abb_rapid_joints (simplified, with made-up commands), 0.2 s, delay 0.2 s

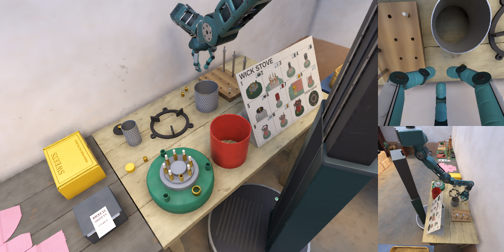R joints 40 37 53 -37 -106 -71, 401 -347 161, 1 1 -100, 90 43 1, 24, tips 0 -20 153, 17 10 152, -18 10 152. Torso joints 842. Base. Camera 85 491 707, 31 -62 -72, -93 -36 -9
MoveAbsJ [39.7,37.5,52.8,-36.8,-105.7,-70.8], v10, fine, tool0;
g_MoveTo 23.6;
Set_thumb [0.0,-19.9,152.6];
Set_index [17.4,10.0,152.3];
Set_middle [-17.6,10.2,152.3];
Set_torso [842.3];
Set_base [0.0,0.0,0.0];

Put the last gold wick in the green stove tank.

MoveAbsJ [49.9,28.3,60.5,-37.5,-103.0,-72.3], v400, fine, tool0;
g_MoveTo 23.9;
Set_thumb [0.0,-19.4,152.1];
Set_index [17.4,9.8,152.4];
Set_middle [-18.7,10.5,152.2];
